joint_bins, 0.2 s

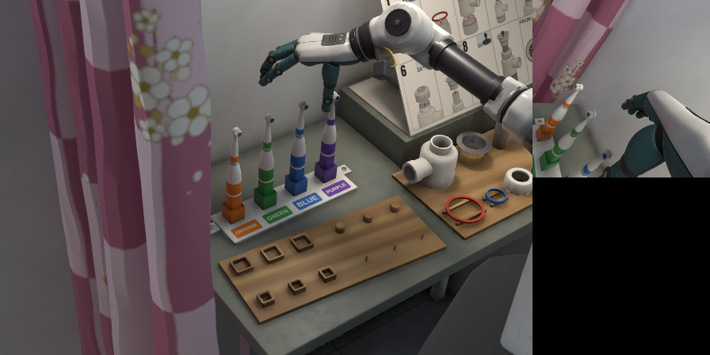R joints 25 42 68 -102 53 130, 585 -376 1034, 34 12 -93, 85 38 36, 96, tips 15 -12 123, 21 106 124, 4 106 125, -12 107 122, -28 103 103. Torso joints 444. Base. Camera -25 711 1930, 39 -64 -66, -84 -55 4

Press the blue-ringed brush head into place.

115 123 133 133 97 130 255 128 128 128 128 128 128 128 128 128 128 128 128 128 128 128 128 128 128 128
